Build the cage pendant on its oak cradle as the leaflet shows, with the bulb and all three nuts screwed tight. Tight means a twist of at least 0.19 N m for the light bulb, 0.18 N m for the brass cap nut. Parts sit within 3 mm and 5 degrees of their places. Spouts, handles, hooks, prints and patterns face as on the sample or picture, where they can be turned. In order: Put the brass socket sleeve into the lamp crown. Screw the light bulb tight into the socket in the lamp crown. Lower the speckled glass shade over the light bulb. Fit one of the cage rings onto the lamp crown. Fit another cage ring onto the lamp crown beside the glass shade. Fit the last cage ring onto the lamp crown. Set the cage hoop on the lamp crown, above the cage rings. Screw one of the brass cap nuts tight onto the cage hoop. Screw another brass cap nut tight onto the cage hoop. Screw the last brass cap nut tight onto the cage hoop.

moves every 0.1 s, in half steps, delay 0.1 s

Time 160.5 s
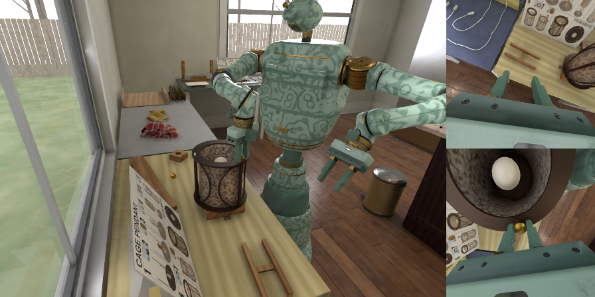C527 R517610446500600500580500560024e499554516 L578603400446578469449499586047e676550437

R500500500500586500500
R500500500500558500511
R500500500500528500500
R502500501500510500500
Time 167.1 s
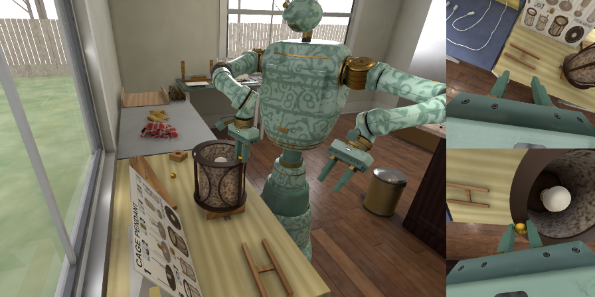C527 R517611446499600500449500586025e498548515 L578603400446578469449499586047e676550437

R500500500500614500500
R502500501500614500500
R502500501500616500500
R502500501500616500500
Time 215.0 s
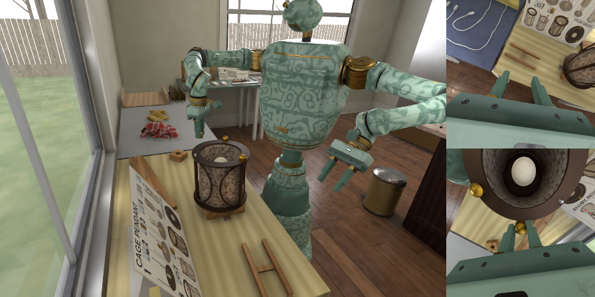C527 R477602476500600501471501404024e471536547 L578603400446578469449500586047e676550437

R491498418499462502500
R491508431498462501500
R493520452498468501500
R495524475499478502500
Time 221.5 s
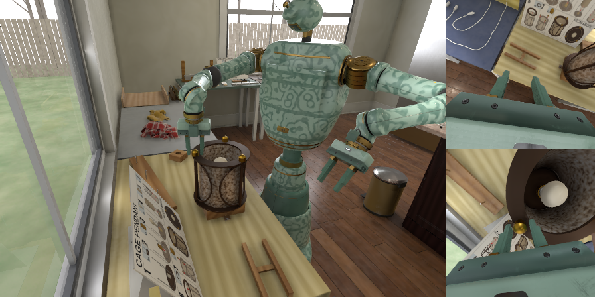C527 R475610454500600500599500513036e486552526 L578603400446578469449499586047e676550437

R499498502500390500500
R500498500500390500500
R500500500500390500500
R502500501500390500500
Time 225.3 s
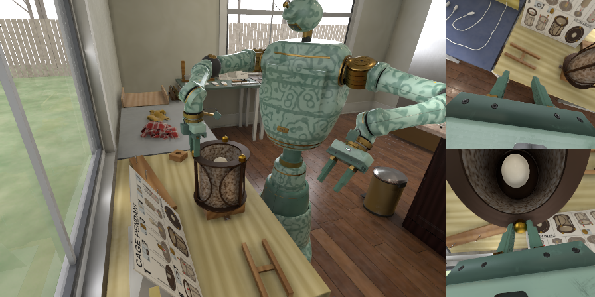C527 R475610454499600500538500407025e486541525 L578603400446578469449499586047e676550437

R501498502500614500500
R501498502500616500500
R501498502500616500500
R504498501500616500500
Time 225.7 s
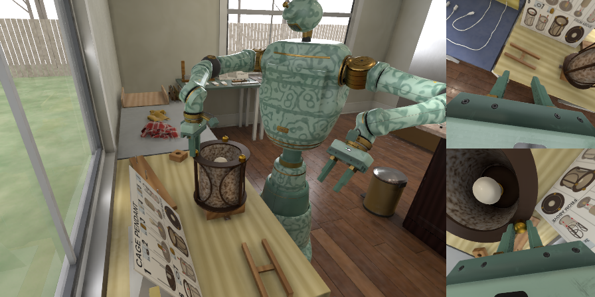C527 R475610454498600500457499410025e486542525 L578603400446578469449499586047e676550437

R504498501500614500500
R504498501500614500500e501512496
R504498501500614500500
R504498501500614500500
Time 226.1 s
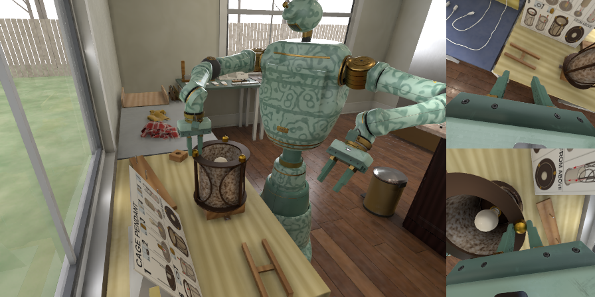C527 R475610455498600501404499472025e486544525 L578604400446578469449500586047e676550437

R502498499500614500500
R502498499500614500500
R502498499500614500500
R502498499500614500500
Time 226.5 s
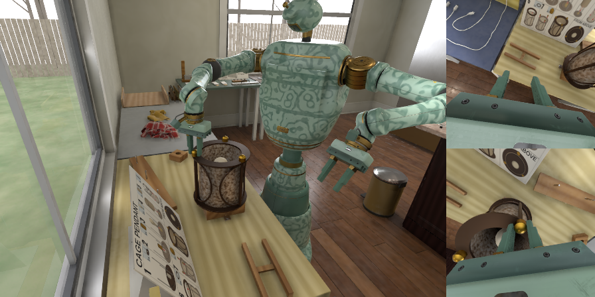C527 R475610455499600502414498552025e487545525 L578603400446578469449500586047e676550437

R502498499500616500500
R502498499500614500500
R501498498500614500500
R501498498500614500500
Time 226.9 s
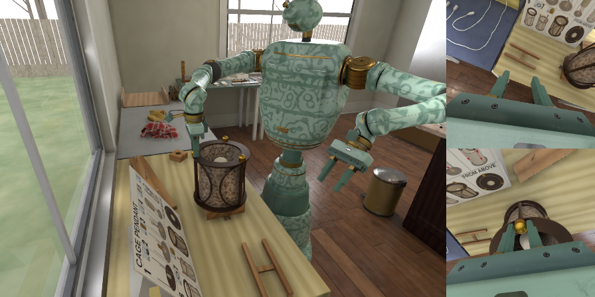C527 R475610454500600502481498598025e487547524 L578603400446578469449500586047e676550437

R501498498500616500500
R501500498500616500500e502516501
R501500498500614500500
R499500498500614500500
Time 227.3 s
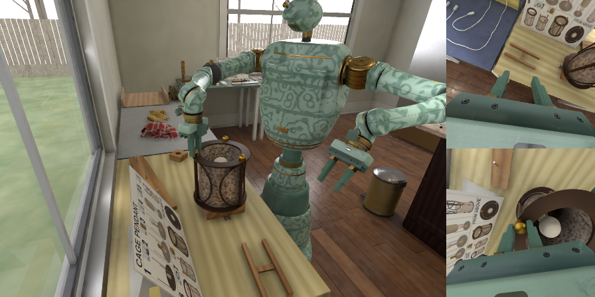C527 R475610454500600501560499580025e487549525 L578603400446578469449500586047e676550437

R498500499500616500500
R498500499500614500500
R498500499500614500500
R500500500500610500500
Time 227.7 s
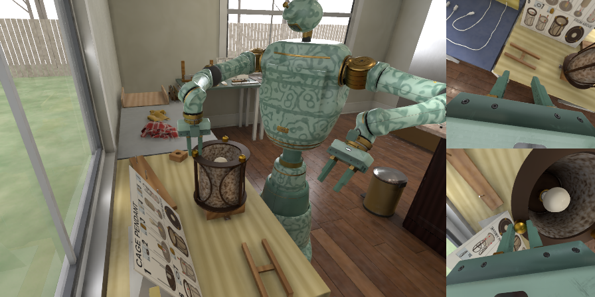C527 R475610454500600500600500499025e487552525 L578603400446578469449500586047e676550437

R500498500500586500500
R500498500500558500510
R500498500500530500500
hold
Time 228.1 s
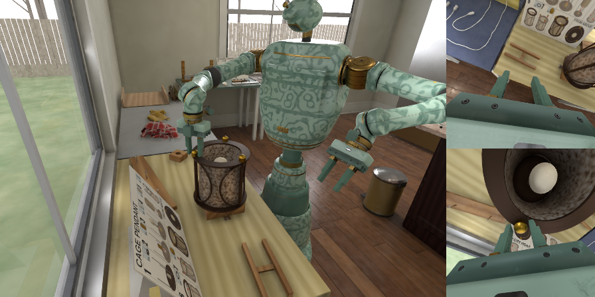C527 R475610454500600500589500455035e487553525 L578603400446578469449499586047e676550437

hold
R499500502500492500500
R501500502500454500500
R502498501500414500500
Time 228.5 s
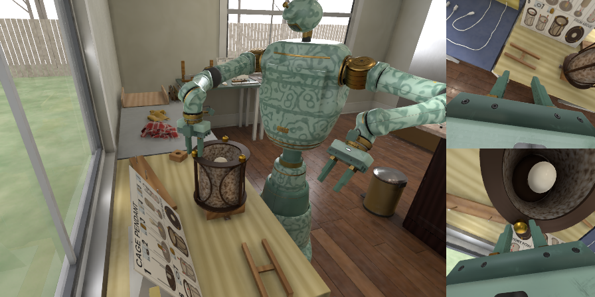C527 R475610454500600500591500459035e487553525 L578603400446578469449499586047e676550437

R500498500500396500500
R500500500500392500500
R499500502500388500500
R499498502500390500500
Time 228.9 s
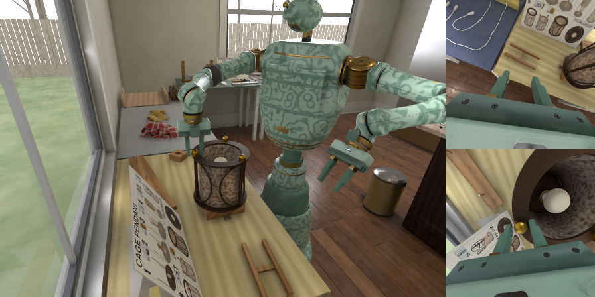C527 R475610454500600501595499532035e487551525 L578603400446578469449499586047e676550437

R499498502500390500500
R502498501500390500500
R502498501499390502500
R501500502500392500500
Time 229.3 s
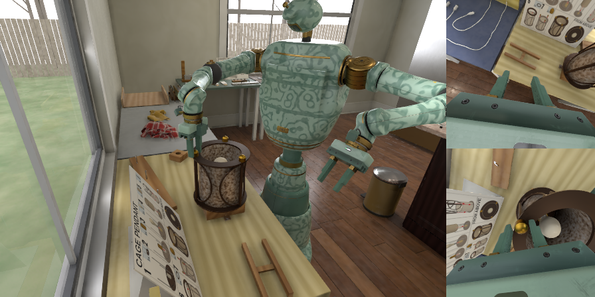C527 R475610454500600502542499591035e487548524 L578603400446578469449499586047e676550437

R499500502500392500500
R500498500498390499500
R500498500498390499500
R499500502500392500500
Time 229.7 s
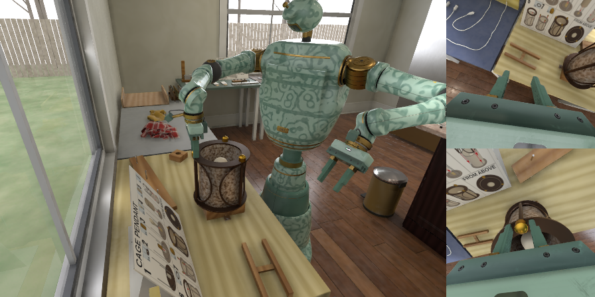C527 R475610454499600501465499594035e487546524 L578603400446578469449499586047e676550437

R499500502500390500500e500500500
R502498501500390500500
R500498500500390500500
R500498500500390500500
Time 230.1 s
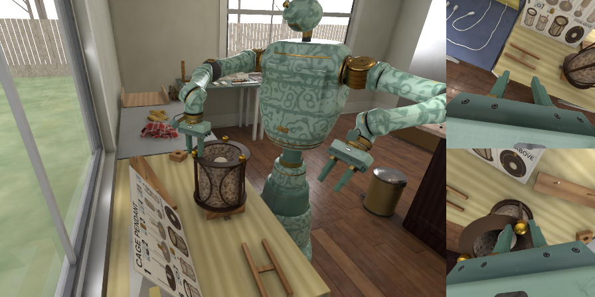C527 R475610454499600501408498540035e487546524 L578603400446578469449499586047e676550437

R500498500500390500500
R502500501500390500500
R501500502501390498500
R499498502501392498500
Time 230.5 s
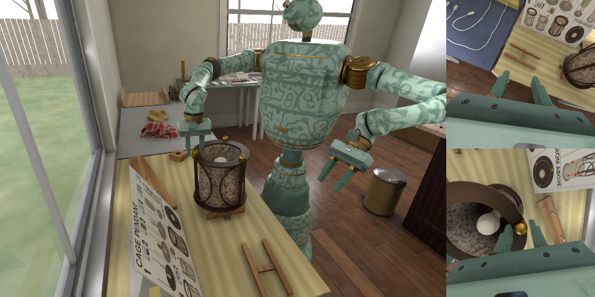C527 R475610454499600501408499461035e487544524 L578603400446578469449499586047e676550437

R500498500500392500500
R502498501500390500500
R502500501500390500500
R500500500501390498500
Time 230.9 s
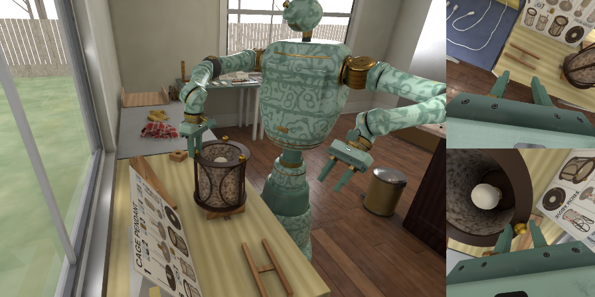C527 R475610454499600501463500407035e487543524 L578603400446578469449499586047e676550437

R499500502501390498500
R501498502500390500500
R499498502500392500500
R500498500500398500500
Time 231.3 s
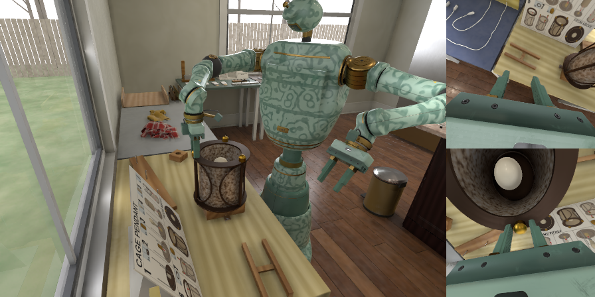C527 R475610454499600501549501413035e487541524 L578603400446578469449499586047e676550437

R500498500500434500500
R502498501500474500500
R501500502
R499500502500502500465
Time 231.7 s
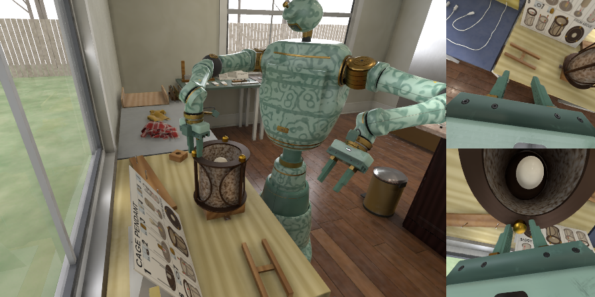C527 R475610454499600501573501432035e487541524 L578603400446578469449499586047e676550437

R499500502500502500500
hold
hold
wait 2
R502500501500546500500
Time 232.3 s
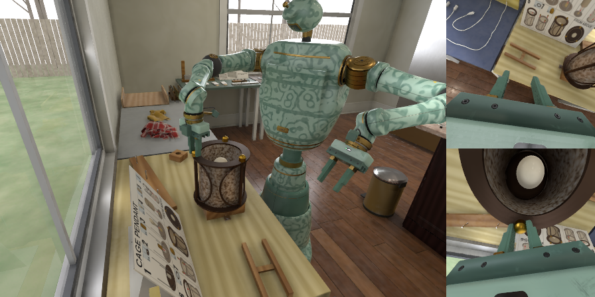C527 R475610454499600501573501431024e487541524 L578603400446578469449499586047e676550437

R502500501500592500500
R502500501500612500500
R502500501500612500500
R502500501500614500500e498514501
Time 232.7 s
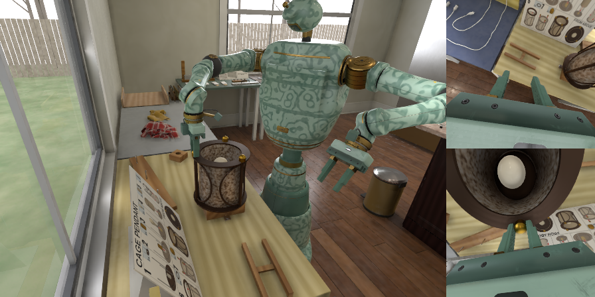C527 R475610454499600501528501404024e487541524 L578603400446578469449500586047e676550437

R502500501500614500500
R502500501500614500500
R502500501500614500500
R504500501500612500500
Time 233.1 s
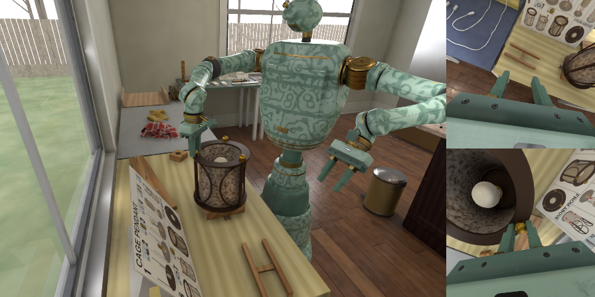C527 R475610454499600501448501414024e487543524 L578603400446578469449500586047e676550437

R504500501500612500500
R504500501500614500500
R504500499500614500500
R502500499500614500500
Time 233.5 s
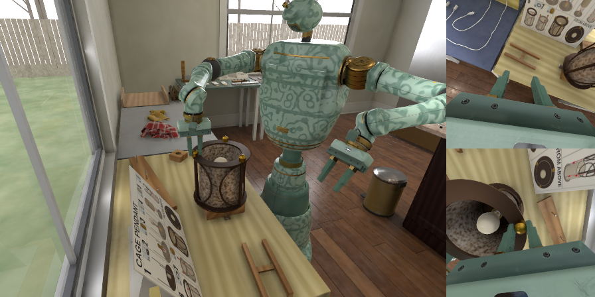C527 R475610454499600501402500479024e486544525 L578603400446578469449500586047e676550437

R502500499500614500500
R502500499500614500500
R502500499500612500500
R502500499500612500500
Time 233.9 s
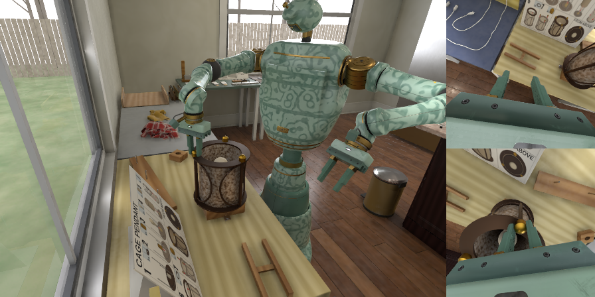C527 R475610454500600501419499559024e486546525 L578603400446578469449500586047e676550437

R502500499500614500500
R502500499500614500500
R502500499500614500500e502516499
R502500499500614500500
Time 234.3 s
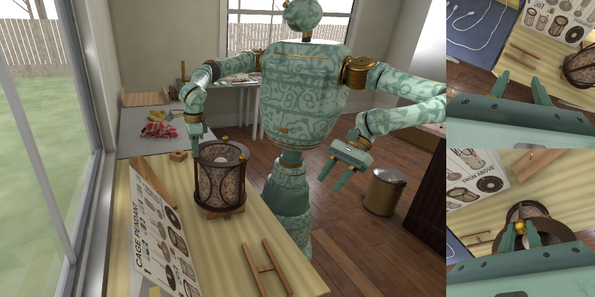C527 R475610454499600501488499599024e486547525 L578603400446578469449500586047e676550437

R502500499500612500500
R502500499500612500500
R502500499500612500500
R502500501500612500500
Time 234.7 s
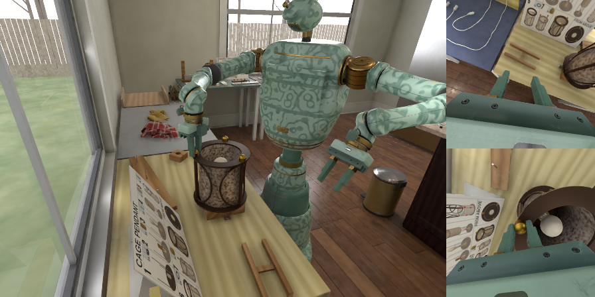C527 R475610454499600500565500576024e486550525 L578603400446578469449500586047e676550437

R502500501500614500500
R502500501500614500500
R502500501500608500500
R502500501500582500500
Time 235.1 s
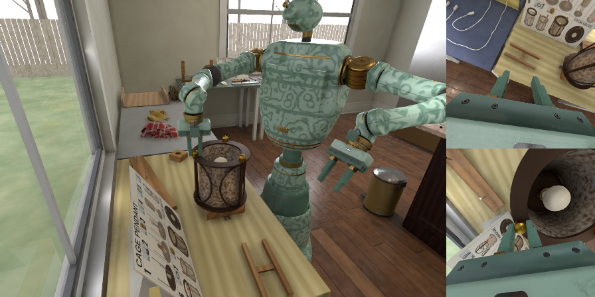C527 R475610454499600501600501505024e487551525 L578603400446578469449499586047e676550437

R502500501500548500511
R502500501500522500500
hold
hold
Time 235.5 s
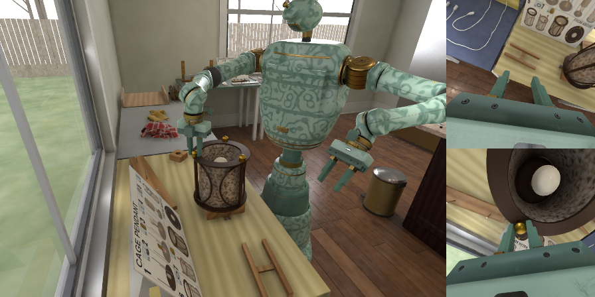C527 R475610454499600501593501464024e487552525 L578603400446578469449500586047e676550437

R500500500500500500500
R500498500
R500498500500492500500
R499498502500454500500
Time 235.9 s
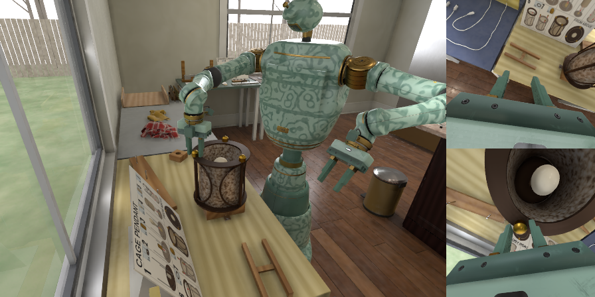C527 R475611454499600501593501463035e487553525 L578603400446578469449499586047e676550437

R499498502500412500500
R500498500500390500500
R500500500500386500500
R500498500500386500500
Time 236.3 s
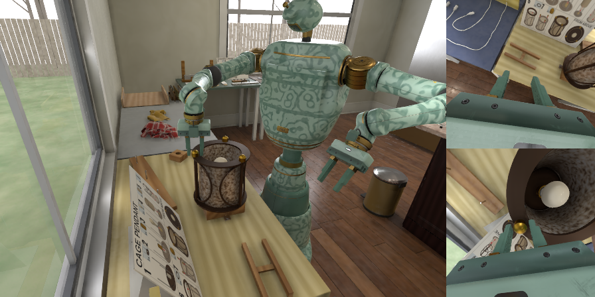C527 R475610454499600501599501515035e487551525 L578603400446578469449499586047e676550437

R499498502500386500500
R501500502500386500500
R500500500500386500500
R500498500500386500500
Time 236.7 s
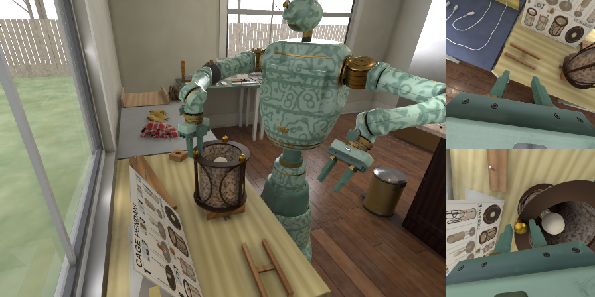C527 R475611454499600501555500584035e486549525 L578603400446578469449499586047e676550437

R500498500500386500500
R499498502500384500500
R502498501500386500500
R502500501500386500500e500500500
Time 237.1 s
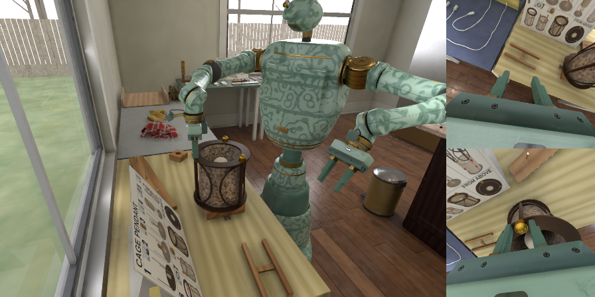C527 R475610454499600501475499597035e487546525 L578603400446578469449499586047e676550437

R502500501500386500500
R499500502500386500500
R499498502500386500500
R500498500500386500500
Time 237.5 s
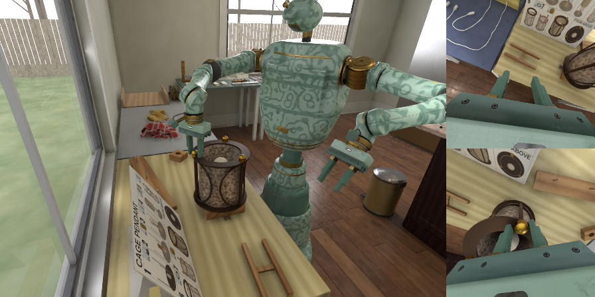C527 R475611454499600501411499546035e487546525 L578603400446578469449499586047e676550437

R500498500500386500500
R500498500500386500500
R499500502500384500500
R502500501501384498500
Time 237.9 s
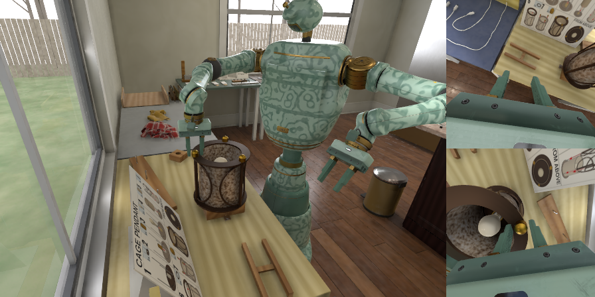C527 R475610454499600501406499466035e487544524 L578603400446578469449499586047e676550437

R502498501501386498500
R500498500500386500500
R499498502498384499500
R499500502500384500500
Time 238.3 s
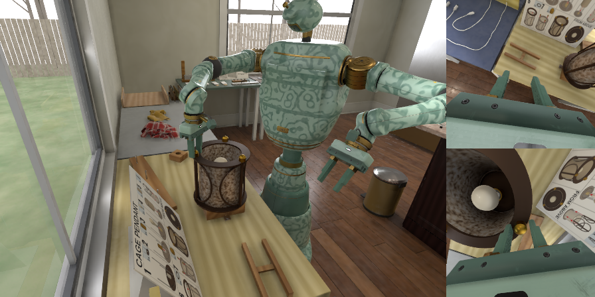C527 R475610454499600501462501408035e487543524 L578603400446578469449499586047e676550437

R499500502500386500500
R502498501500386500500
R500498500500394500500
R500498500500432500500
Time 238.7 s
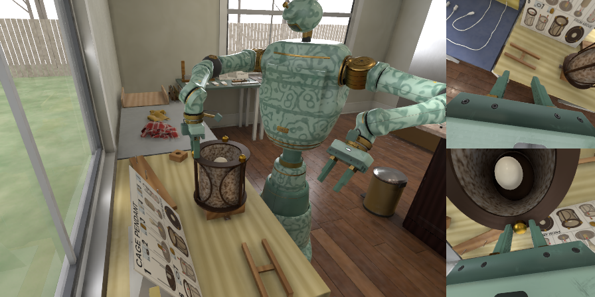C527 R475610454500600501543501410035e487542524 L578603400446578469449499586047e676550437

hold
hold
R501500502500500500465
hold
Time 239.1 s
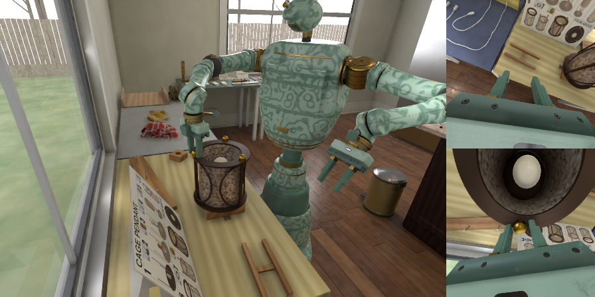C527 R475610454500600501568501427035e487541524 L578603400446578469449499586047e676550437

hold
hold
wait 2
R502500501500546500500
R500500500500592500500
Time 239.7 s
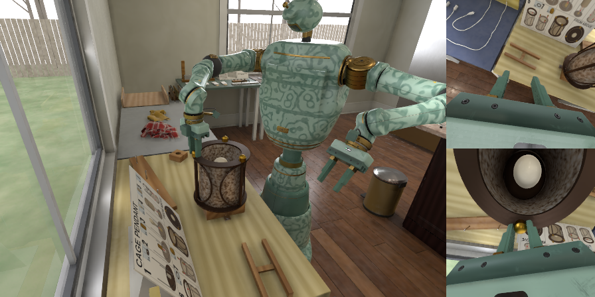C527 R475610454499600501566501425026e487541524 L578603400446578469449499586047e676550437

R500500500500612500500
R499500502500612500500
R499500502500614500500
R499500502500614500500e496512505
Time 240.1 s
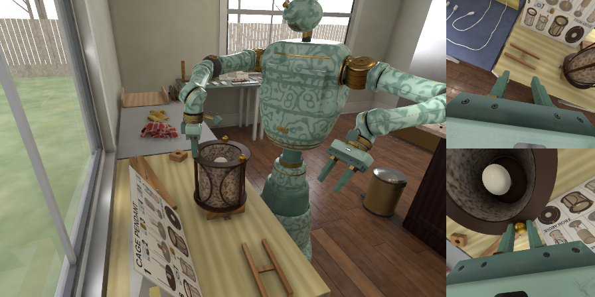C527 R475610454499600501492501400026e487542524 L578603400446578469449499586047e676550437

R499500502500614500500
R499500502500614500500
R499500502500614500500
R499500502500612500500
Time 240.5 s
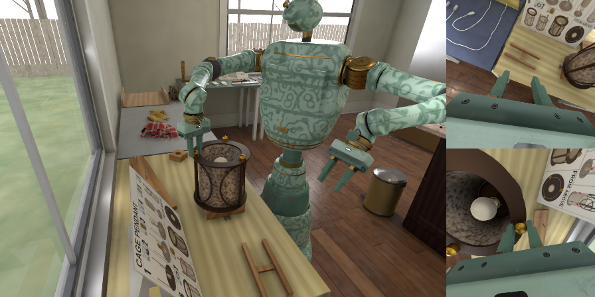C527 R475610454499600501421500439026e487544524 L578603400446578469449499586047e676550437

R499500502500614500500
R499500504500614500500
R499500504500614500500
R501500504500614500500
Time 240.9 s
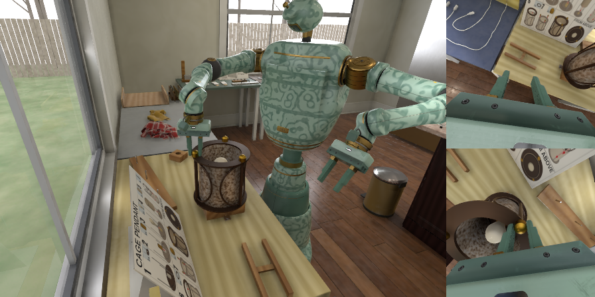C527 R475610454499600501401499516026e486545525 L578603400446578469449499586047e676550437

R501500504500614500500
R501500502500614500500
R501500502500614500500
R501500502500614500500e500514500
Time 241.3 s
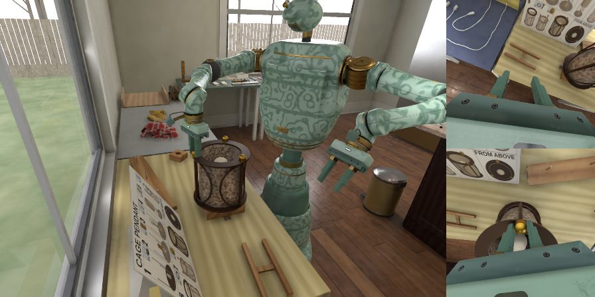C527 R475611454499600501446499584026e486546525 L578603400446578469449499586047e676550437

R501500502500612500500
R501500502500612500500
R501500502502614501500
R501500502502614501500
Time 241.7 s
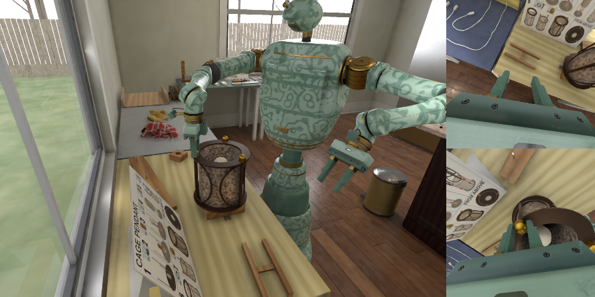C527 R475611454499600501525500597026e486548525 L578603400446578469449499586047e676550437

R501500502500612500500
R502500501500614500500
R502500501500616500500
R500498500500472500500
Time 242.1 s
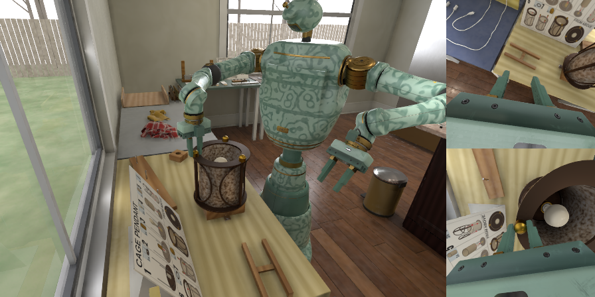C527 R475611455499600501591500542026e486550525 L578603400446578469449500586047e676550437

hold
hold
R501498502
hold
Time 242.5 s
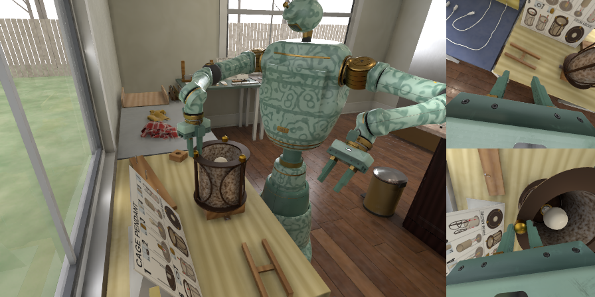C527 R475611454499600501575500566026e486549525 L578603400446578469449499586047e676550437

R501498502500496500510
hold
hold
hold
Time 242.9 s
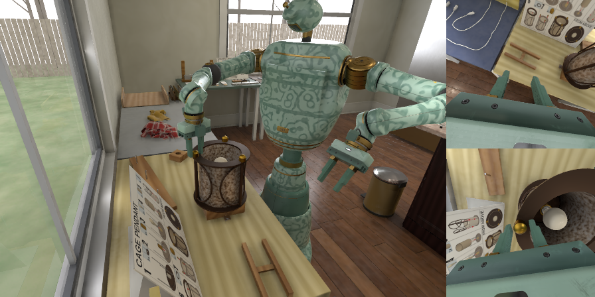C527 R475610454499600501574500567036e486549525 L578603400446578469449499586047e676550437

R500494500
R500476500
R501452504
R501426511498500501500
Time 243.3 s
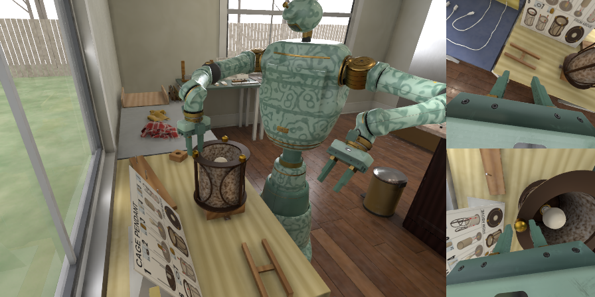C527 R475606454499600501574500567036e486546526 L578603400446578469449499586047e676550437

R502418521491500502535
R507428546483500501500
R511442568476500503500
R512456581472500504500
